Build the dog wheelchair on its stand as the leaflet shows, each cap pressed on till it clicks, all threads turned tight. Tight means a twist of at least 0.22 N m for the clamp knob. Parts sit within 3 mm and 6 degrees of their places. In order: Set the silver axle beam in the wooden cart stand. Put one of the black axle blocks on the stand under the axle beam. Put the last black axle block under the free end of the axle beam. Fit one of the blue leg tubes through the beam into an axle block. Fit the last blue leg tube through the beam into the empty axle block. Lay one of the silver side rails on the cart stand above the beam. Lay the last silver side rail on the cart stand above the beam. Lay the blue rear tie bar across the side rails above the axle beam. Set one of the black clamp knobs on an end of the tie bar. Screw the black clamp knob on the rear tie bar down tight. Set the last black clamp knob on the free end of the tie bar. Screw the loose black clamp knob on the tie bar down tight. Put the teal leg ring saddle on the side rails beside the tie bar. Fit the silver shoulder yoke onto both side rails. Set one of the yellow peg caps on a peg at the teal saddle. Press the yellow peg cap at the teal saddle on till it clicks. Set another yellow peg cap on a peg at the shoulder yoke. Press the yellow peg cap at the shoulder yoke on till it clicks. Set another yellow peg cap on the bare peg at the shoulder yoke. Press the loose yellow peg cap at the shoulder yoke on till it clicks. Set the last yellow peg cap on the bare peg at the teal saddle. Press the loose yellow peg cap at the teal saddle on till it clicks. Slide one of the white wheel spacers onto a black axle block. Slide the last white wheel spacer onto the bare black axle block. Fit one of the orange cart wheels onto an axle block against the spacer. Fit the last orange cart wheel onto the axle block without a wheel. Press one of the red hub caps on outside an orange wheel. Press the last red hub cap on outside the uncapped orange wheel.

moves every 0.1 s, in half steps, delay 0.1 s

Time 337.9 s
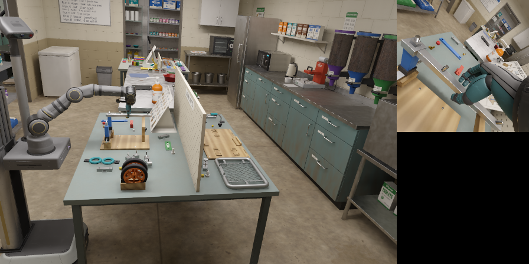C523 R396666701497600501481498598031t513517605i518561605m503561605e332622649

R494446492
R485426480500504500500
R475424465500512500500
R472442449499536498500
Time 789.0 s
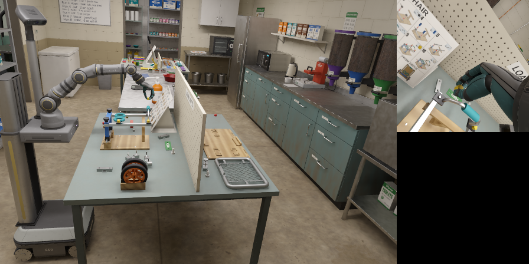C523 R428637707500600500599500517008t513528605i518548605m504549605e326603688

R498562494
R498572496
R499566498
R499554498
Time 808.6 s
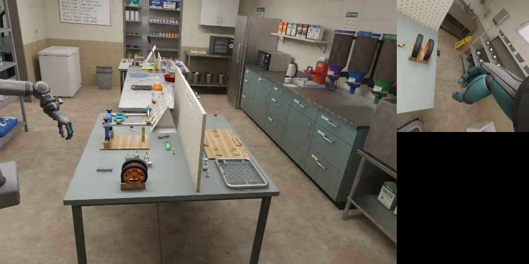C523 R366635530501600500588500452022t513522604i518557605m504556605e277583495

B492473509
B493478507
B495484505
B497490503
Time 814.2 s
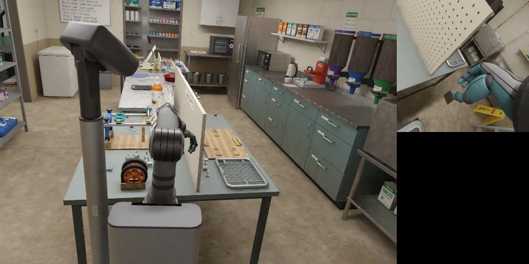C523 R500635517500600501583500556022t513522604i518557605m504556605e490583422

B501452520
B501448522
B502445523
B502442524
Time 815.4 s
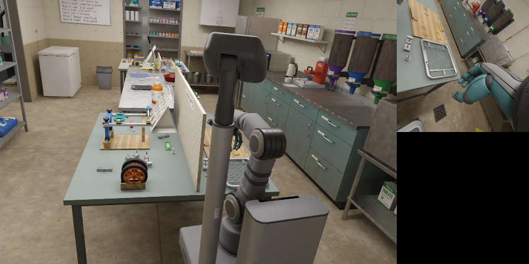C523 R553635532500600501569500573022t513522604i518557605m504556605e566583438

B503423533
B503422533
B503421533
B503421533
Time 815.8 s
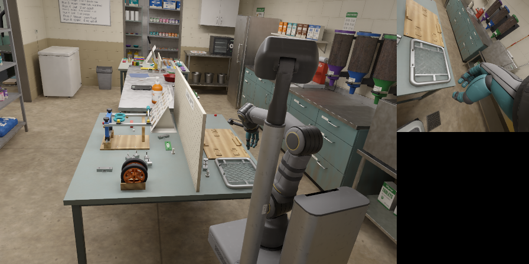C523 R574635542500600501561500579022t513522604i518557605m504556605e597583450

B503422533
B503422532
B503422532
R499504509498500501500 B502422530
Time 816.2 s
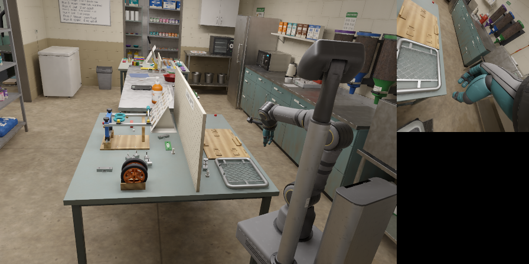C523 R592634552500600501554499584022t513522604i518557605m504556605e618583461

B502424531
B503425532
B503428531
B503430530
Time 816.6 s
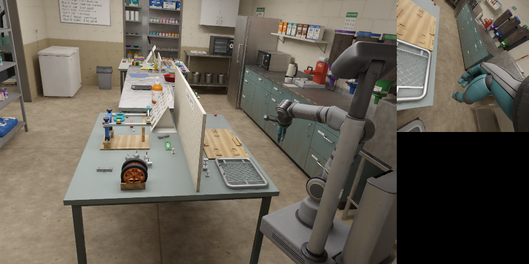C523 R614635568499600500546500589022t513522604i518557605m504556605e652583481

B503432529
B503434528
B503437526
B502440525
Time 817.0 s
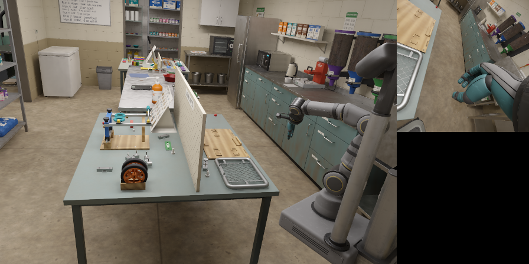C523 R629635581499600500538500592022t513522604i518557605m504556605e674583498

B502443524
B502447523
B501450521
B501454519
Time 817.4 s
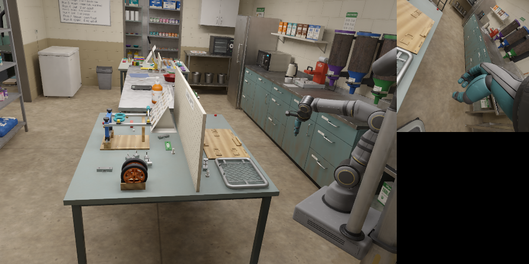C523 R641635594499600500532500595022t513522604i518557605m504556605e691583512

B501457518
B501461516
B499465515
B499470513
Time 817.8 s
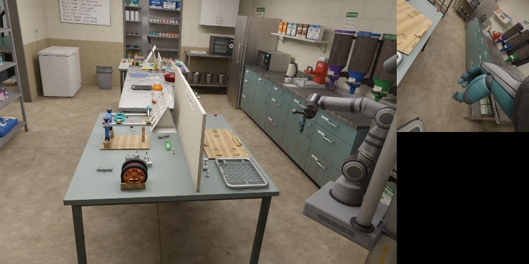C523 R650635604499600500527501596022t513522604i518557605m504556605e703583524

B500475511
B501479509
B501484507
B501488504
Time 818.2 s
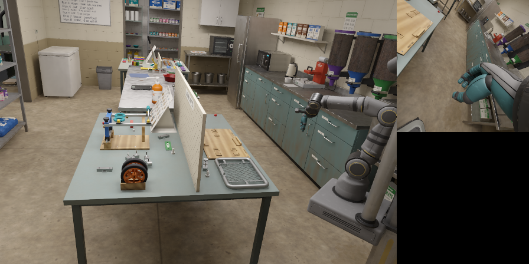C523 R654635609499600500524500597022t513522604i518557605m504556605e709583531

B501493503
hold
hold
hold
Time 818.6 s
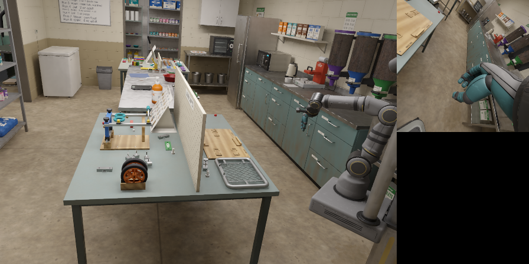C523 R655635610499600500523500597022t513522604i518557605m504556605e711583532

hold
hold
B501499501
B502496502
B504492505
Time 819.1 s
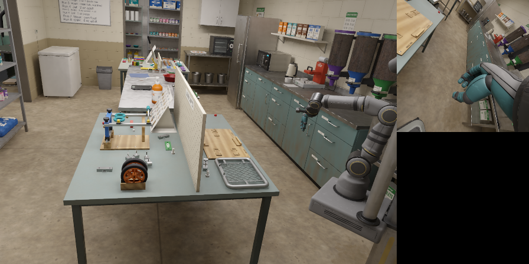C523 R655635610500600500523500597022t513522604i518557605m504556605e711583533

B507487508
B510482510
B512478512
B515475515
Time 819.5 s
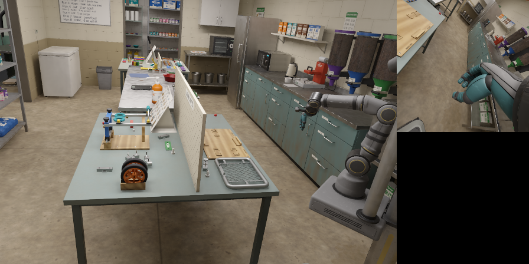C523 R654635614500600500521500598022t513522604i518557605m504556605e712583538

B517471518
B519467520
B521463522
B524460524
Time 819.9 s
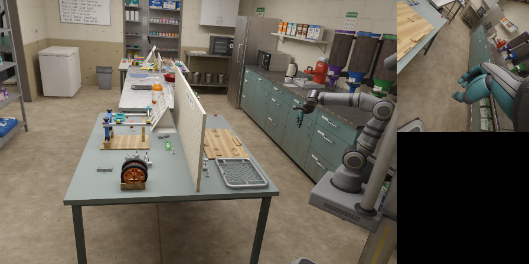C523 R653635626500600500516500599022t513522604i518557605m504556605e715583556

B526456526
B527453528
B529450530
B531448531
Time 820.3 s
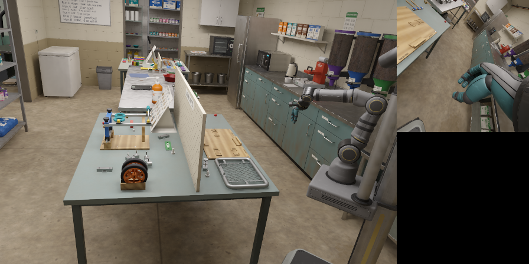C523 R651635641500600500509500600022t513522604i518557605m504556605e717583572

B533445533
B534443534
B536440536
B537439537
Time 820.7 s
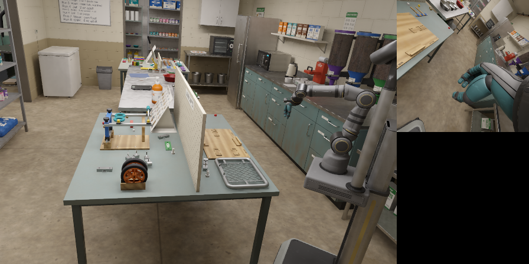C523 R646635660500600500499500600022t513522604i518557605m504556605e718583598

B538437538
B538436539
B539434539
B540434540
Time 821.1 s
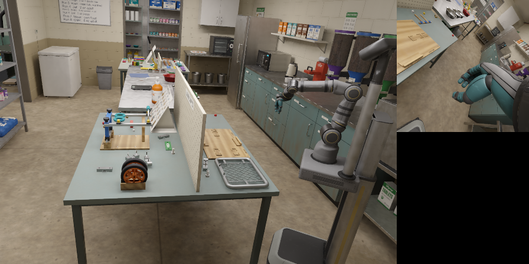C523 R636635685500600500487500599022t513522604i518557605m504556605e716583637

B541433540
B541433541
B540433540
B540434540
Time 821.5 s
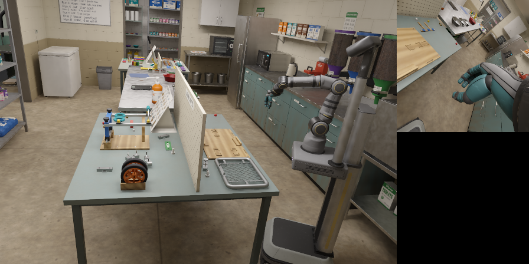C523 R626635705500600500477500597022t513522604i518557605m504556605e711583661

B540434540
B540435540
B539435539
B538437538
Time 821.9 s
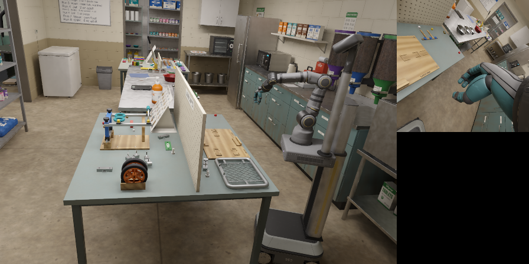C523 R610635729500600500464500593022t513522604i518557605m504556605e699583699

B536438537
B535441536
B534442534
B533445533
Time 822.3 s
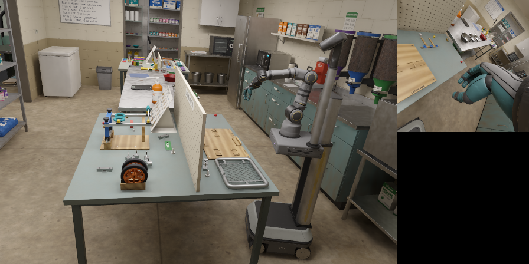C523 R596635746500600500455500589022t513522604i518557605m504556605e687583726

B532447532
B530450530
B528453528
B526456526
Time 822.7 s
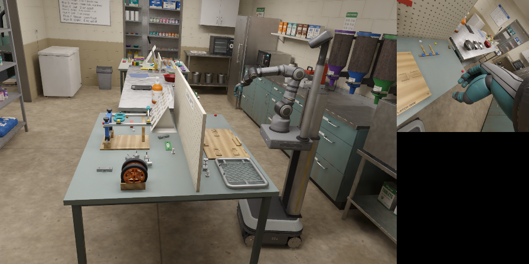C523 R581635760500600500447500585022t513522604i518557605m504556605e674583747

B524459524
B521463522
B519467520
B517471518
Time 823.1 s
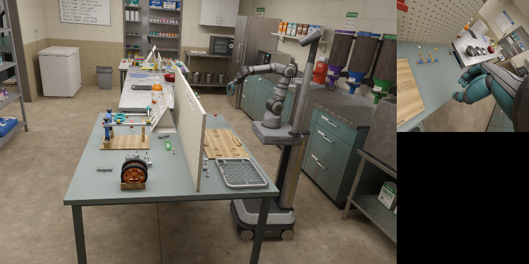C523 R569635769500600499441500581022t513522604i518557605m504556605e664583762

B515474516
B512478513
B510482510
B507487508
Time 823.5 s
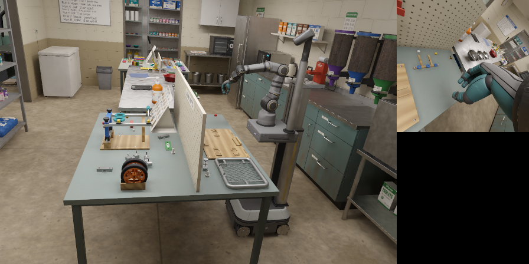C523 R562635774500600499437500578022t513522604i518557605m504556605e657583771

B505491505
B503496503
hold
hold
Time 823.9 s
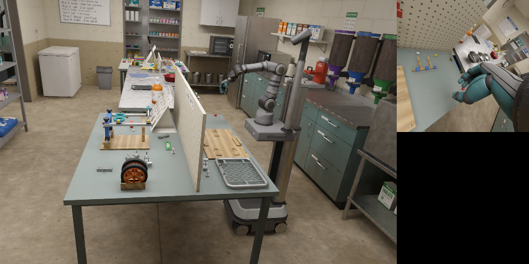C523 R560635776500600499436500577022t513522604i518557605m504556605e656583773

hold
hold
R494502502t500499500m500501500
R482514508t500497500i500503500m500503500
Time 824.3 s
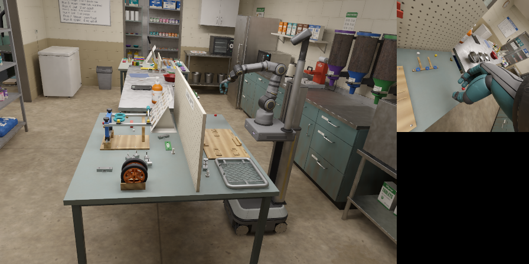C523 R560635776500600500436500577022t513522604i518557605m504556605e655583773

R462528518
R434550529
R410566539
R394580546
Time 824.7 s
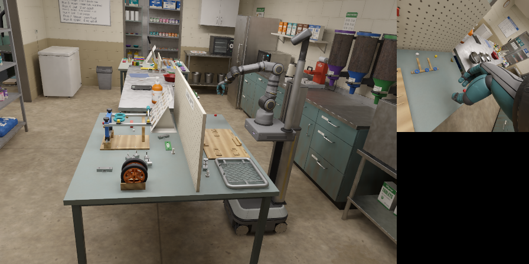C523 R551641779500600499436501577027t512519604i518560605m504559605e647582770

R386586549
R383588553
R381588552
R381590554
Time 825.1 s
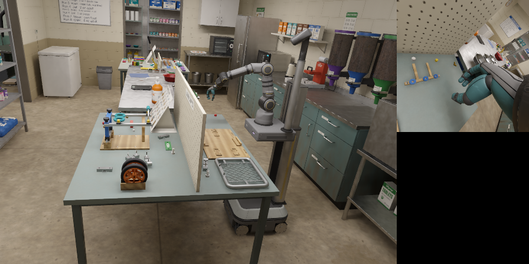C523 R533655787501600499437501577027t512519604i518560605m504559605e626584765

R381590554
R381590554501500502500
R381590554
R383590551
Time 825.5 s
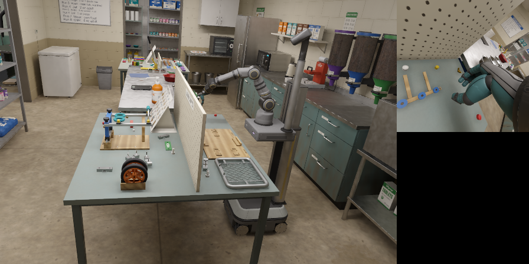C523 R516668795501600499437501577027t512519604i518560605m504559605e609591764

R384592548
R389592542
R396588532
R412568517
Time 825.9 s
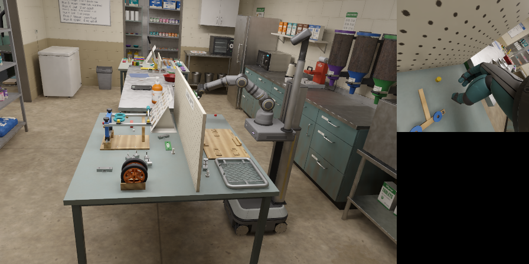C523 R495685803501600500437501577027t512519604i518560605m504559605e587614770

R430546503501500502500
R455522497
hold
hold
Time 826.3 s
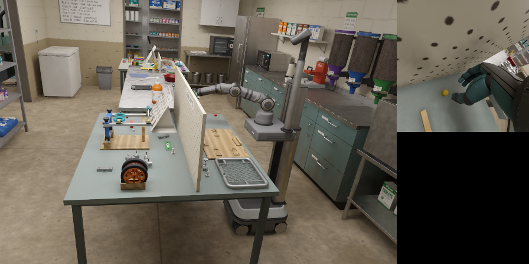C523 R486691803501600500437501578027t512519604i518560605m504559605e581627772

hold
R500500500
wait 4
R499520498
R499540498500498500500
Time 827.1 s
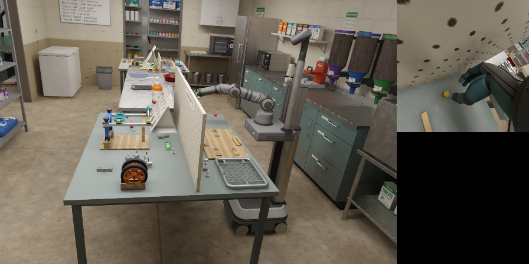C523 R486691803500600500437500577027t512519604i518560605m504559605e580629772

R499554498
R500556500
R500552500
R502546499
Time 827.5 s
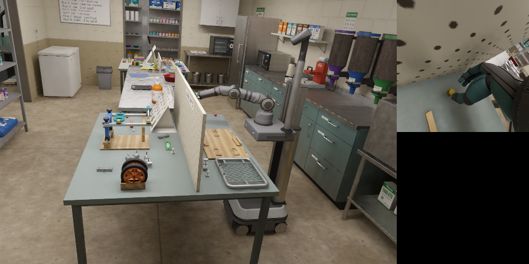C523 R485699803500600500436500577027t512519604i518560605m504559605e579633772

R500532500
hold
hold
hold
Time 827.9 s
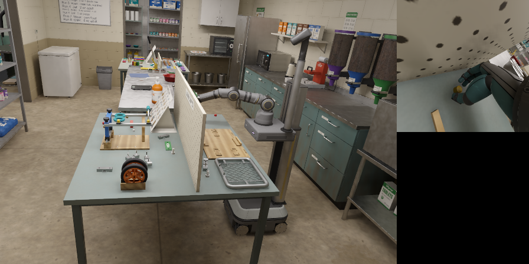C523 R486704803500600500436500577027t512519604i518560605m504559605e579635772

hold
Rt500505500i500495500m500496500
hold
Rt500505500i500495500m500496500
Rt500504500i500495500m500496500
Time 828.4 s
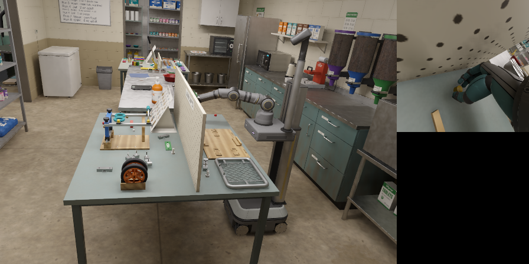C523 R486705803500600500436500577020t513523604i518556605m504556605e579635772

Rt500504500i500495500m500496500
Rt500504500i500495500m500496500
Rt500504500i500495500m500496500
Rt500499500i500499500m500496500
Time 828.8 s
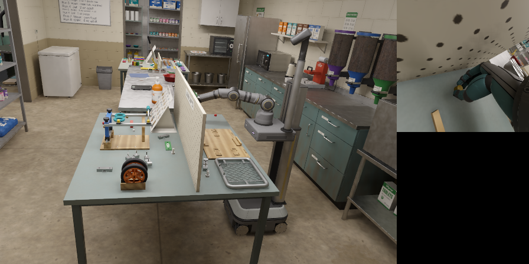C523 R486704803500600500436500577011t513527605i518550606m504551605e579635772

Rt500503499i500498499m499500500
Rt501508497i500496498m500500499
Rt501511497i500494498m500499499
hold
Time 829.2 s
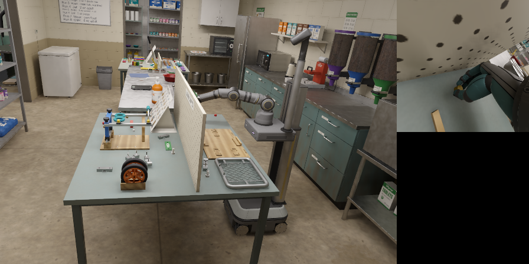C523 R486705803500600500436500577009t513528604i518549605m504551605e579635772

Rt500506498i499495498
Rm500497499
Ri499496499
hold
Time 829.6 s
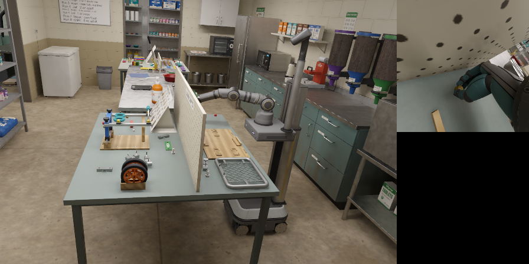C523 R486705803500600500436500577009t513528604i518549605m503551605e579635772

hold
R504476500
R512450502
R530418505
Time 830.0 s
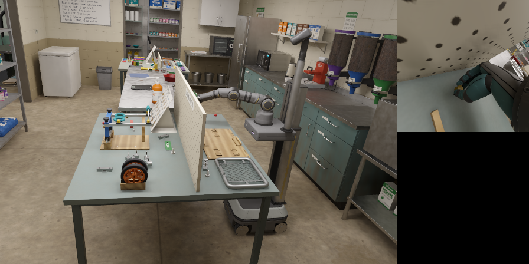C523 R486703803500600500436500577009t513528604i518549605m503551605e579635772

R549400503
R564390488500490500500
R572390466500478500500t500507498i500495498
R580398443500466500500t500508498i500494498
